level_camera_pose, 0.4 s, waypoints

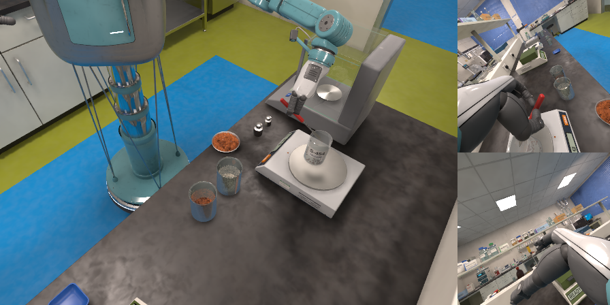R -418 295 537, 99 10 1, 5 -38 -93, 96, tips 15 -12 123, 21 106 124, 4 106 125. L 183 555 615, -18 98 1, 33 5 94, 1, tips 18 -34 107, 19 -55 108, 7 -45 65. Camera 780, 3 76 64, 100 -4 0
R395574384599510501505462407096t500500500i500500500m500500500 L546639404482598501533505594001t500500500i500500500m500500500

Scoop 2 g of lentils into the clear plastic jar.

L530639403501600495520505598000t500497498i500505497
